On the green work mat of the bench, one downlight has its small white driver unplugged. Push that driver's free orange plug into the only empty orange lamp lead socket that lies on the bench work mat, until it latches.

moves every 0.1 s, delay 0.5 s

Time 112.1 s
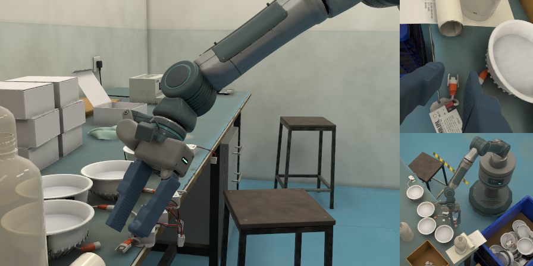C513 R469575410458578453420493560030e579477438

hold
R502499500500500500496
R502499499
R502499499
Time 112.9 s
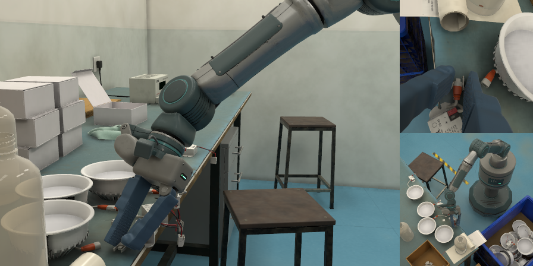C513 R469581408458577452419493559016e576480438

hold
hold
hold
R500499502503506498500
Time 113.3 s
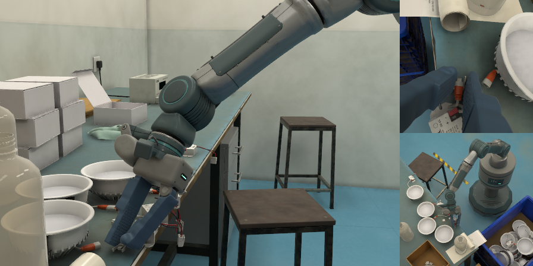C513 R469581408459578452419493559013e576480438

R498499505507511496500
R496499507509514496500
R496499508508515496500
R496499507508515496500
R496499507508515496500
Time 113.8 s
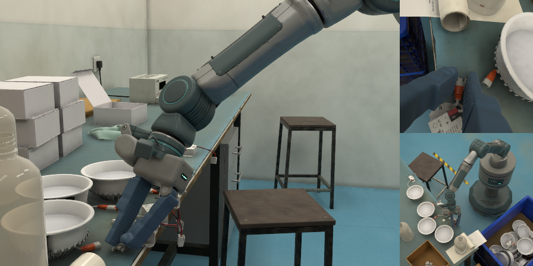C513 R469581408459578452419493559013e576480438

R496500506509515496500
R497500507509515495500
R497500507509515495500
R497501507508514496500
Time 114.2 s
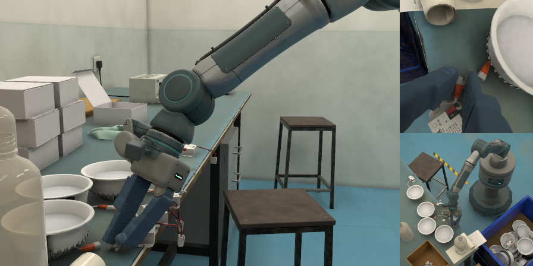C513 R468582410456584467430491571013e578478434

R497501506507512497500
R498500504505509498500
R499500503503505499500
R501500501
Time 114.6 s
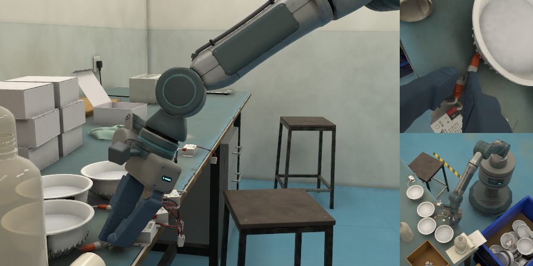C513 R466582413457589486445486582013e577479429

hold
hold
hold
R500500499501500500500
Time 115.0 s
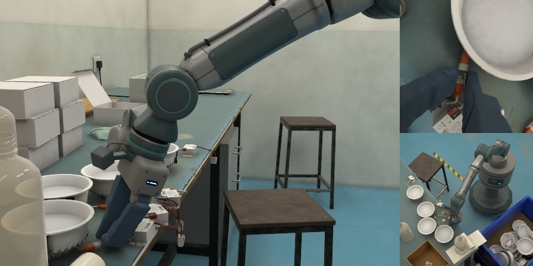C513 R464582415460592501459481589013e575482426

R498499497502499501500
R496499497
R497499497501499501500
R498499498
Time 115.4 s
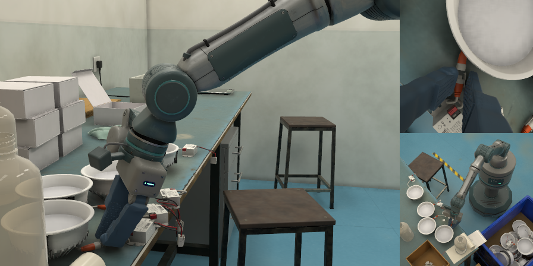C513 R464582415460592503460480589013e575482425

R498499497
hold
hold
hold
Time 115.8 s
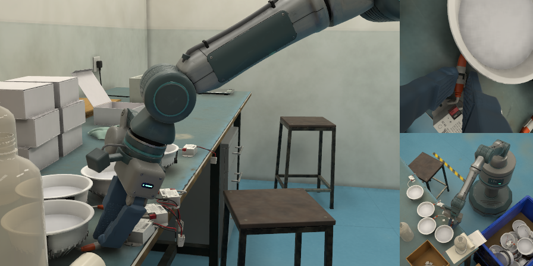C513 R463582415460591504460478589013e575483424

hold
R501499500499499503500
R500498499497499505500
R500498499497498507500
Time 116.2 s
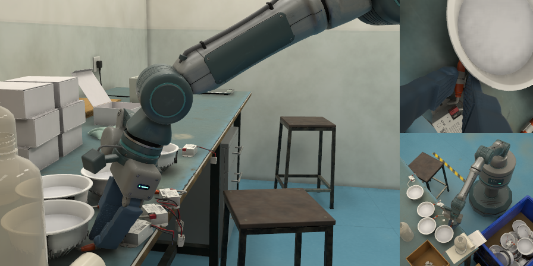C513 R462582414459591505459477589013e574484424

R500497499497498508500
R500497499498498508500
R500496500498499506500
R500497500499499504500
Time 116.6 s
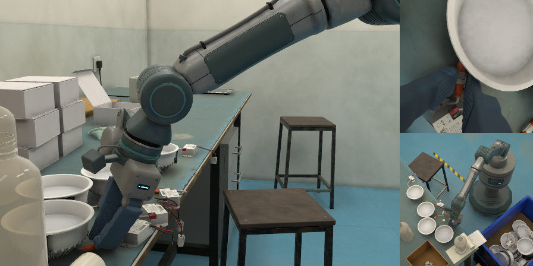C513 R462582414458591504459477588013e574484424

hold
hold
hold
hold
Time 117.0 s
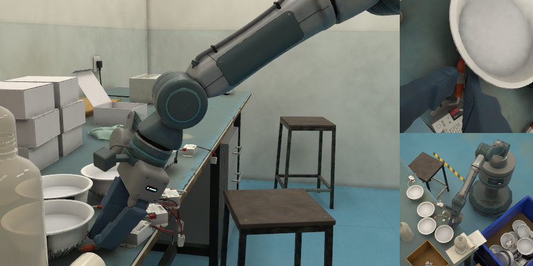C513 R461582414449586500459477588013e577480425

hold
R500498500
hold
hold
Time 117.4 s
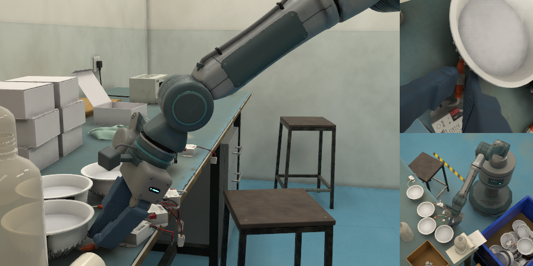C513 R461581414447585498459476588013e578479426

hold
hold
hold
R502498500
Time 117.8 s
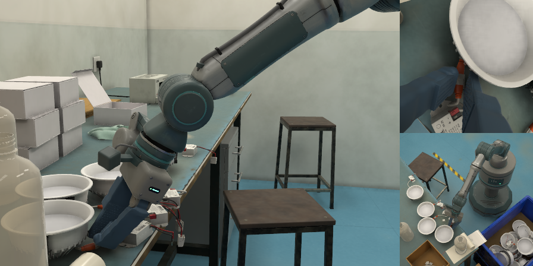C513 R461581414447585498459476588013e578479426

R503498500
R503498501
hold
hold
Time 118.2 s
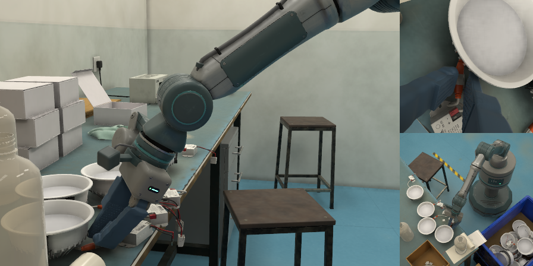C513 R461581414447585498459476588013e578479426

R502499500
hold
hold
hold
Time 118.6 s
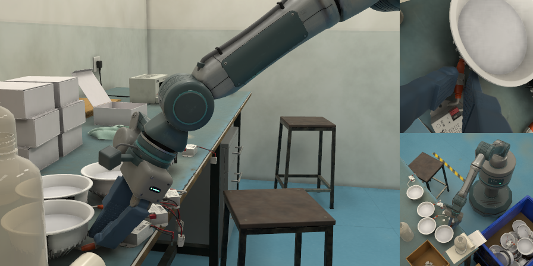C513 R461581414447584498459476588013e578479426

hold
R500499501496501500508
R498499501492503500500
R496500502490504500500
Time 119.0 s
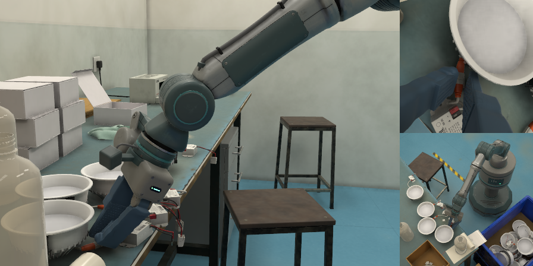C513 R461581414446584498459476588013e578479426

R497500500490503500494
R499501499493502501500
R500501498
R501501498499500500500
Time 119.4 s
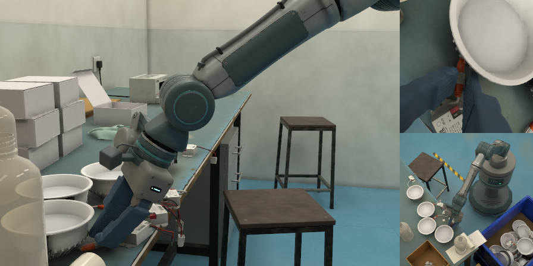C513 R461581414447584497460477589013e578479426

hold
hold
hold
R501500498500499500500
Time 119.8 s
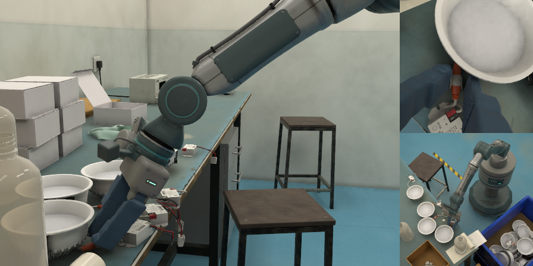C513 R460581415446584489464489593017e577480429

hold
R501499497502498501500
R501498497504498502500
R501497498505498503500
R501496499504499504500
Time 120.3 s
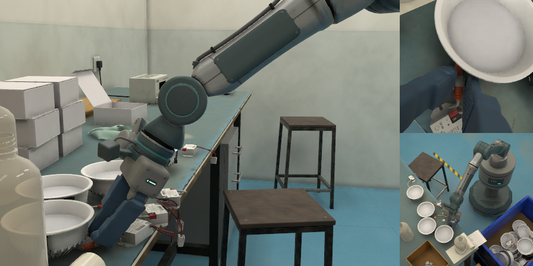C513 R460581414446583488464490593014e577480429

R501495500504500505500
R500495499504500505500
hold
hold
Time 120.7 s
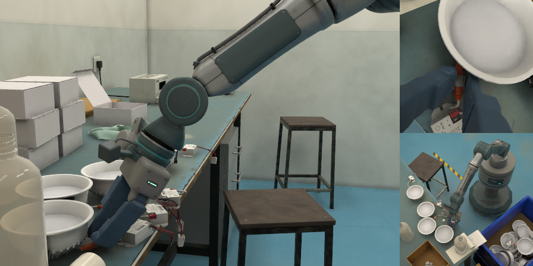C513 R460581414445583489462487591014e577479429

hold
R501498500
hold
R502500499497503499500
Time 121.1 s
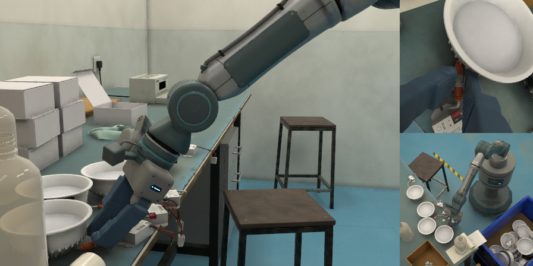C513 R460580413441580494462479590014e579478427

R503502498494507497500
R503502498493508496500
R503500498493507496500
R502499498495505498500
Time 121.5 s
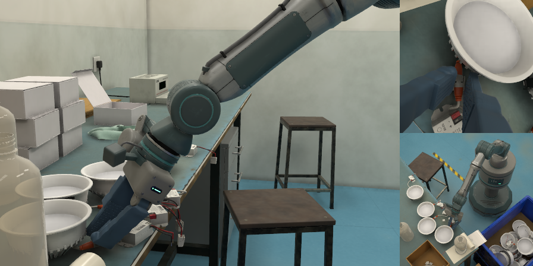C513 R460580413440580494462478590014e579478427

R501499498497503499500
hold
R500499499
hold
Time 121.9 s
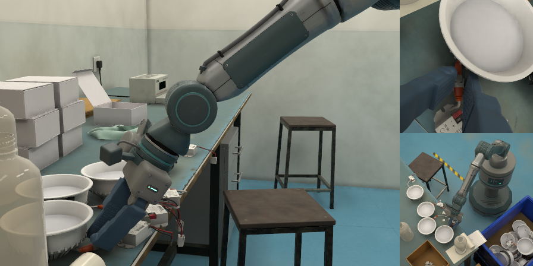C513 R460581413443582493469486594015e578478427

hold
hold
R501499499500501502500
R500499500499502505500
